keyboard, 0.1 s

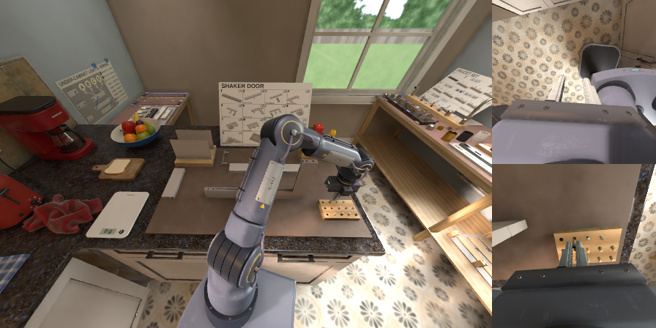R 378 606 402, 0 100 0, 100 0 -2, 6. L -314 467 -332, 0 100 0, 28 0 96, 36. Base. Head -73 45. Camera 1593, 0 70 71, 100 0 0

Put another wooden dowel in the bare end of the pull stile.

R> a9 r8 s16 j1 x6
